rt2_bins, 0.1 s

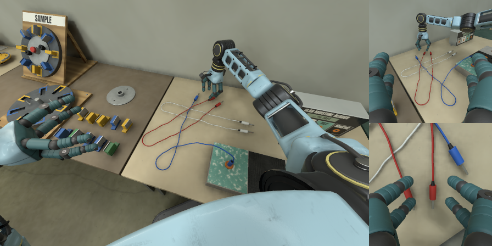R 595 -343 73, -1 12 -99, 99 13 1, 47, tips 19 -31 131, 19 32 131, -19 31 131, -19 -31 131. L 373 140 312, 30 -94 -16, -95 -30 -4, 112, tips 19 66 131, 19 -66 131, -19 -66 131, -19 66 131. Base. Camera 122 -25 561, 55 -20 -81, -34 -94 0

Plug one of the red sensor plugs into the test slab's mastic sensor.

0 128 128 126 126 128 128 149 128 128 128 128 128 128 128 128 128 128 128 128 128 128 128 128 128 128 0 128 128 128 128 128 128 128 128 128 128 128 128 128 128 128
